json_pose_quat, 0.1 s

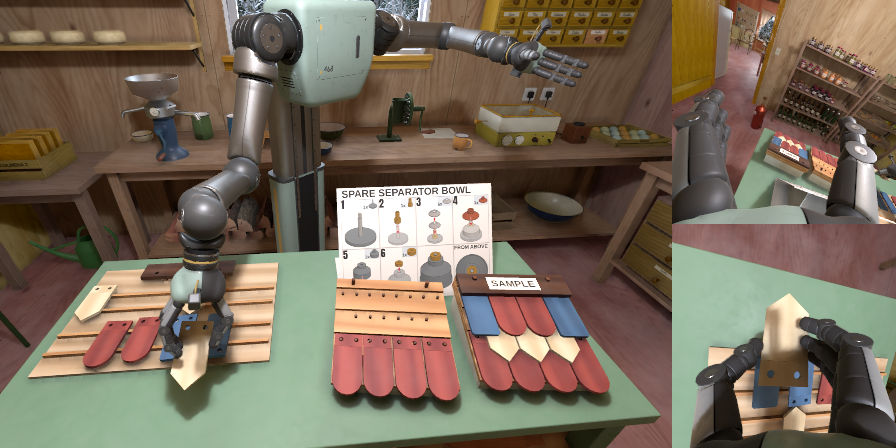R 430 -674 138, 17 -37 -91, -44 -86 26, 43, tips 0 -34 146, 23 26 146, 0 27 146, -23 35 147. L 626 264 542, 84 -54 -7, -50 -81 30, 126, tips 0 76 145, 23 -74 147, 0 -74 147, -23 -74 147. Base. Camera 902 -771 654, -60 59 -54, 70 72 0
{"right": {"position": [0.430, -0.674, 0.138], "rotation": [0.164, 0.956, -0.207, 0.127], "gripper": 0.043, "thumb": [0.000, -0.034, 0.146], "index": [0.023, 0.026, 0.146], "middle": [0.000, 0.027, 0.146], "ring": [-0.023, 0.035, 0.147]}, "left": {"position": [0.626, 0.264, 0.542], "rotation": [0.290, 0.725, -0.095, 0.617], "gripper": 0.126, "thumb": [0.000, 0.076, 0.145], "index": [0.023, -0.074, 0.147], "middle": [0.000, -0.074, 0.147], "ring": [-0.023, -0.074, 0.147]}, "base": [0.000, 0.000, 0.000]}

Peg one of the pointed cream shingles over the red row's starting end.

{"right": {"position": [0.460, -0.638, 0.138], "rotation": [0.198, 0.945, -0.217, 0.143], "gripper": 0.040, "thumb": [0.000, -0.030, 0.145], "index": [0.023, 0.028, 0.146], "middle": [0.000, 0.028, 0.146], "ring": [-0.023, 0.029, 0.146]}}
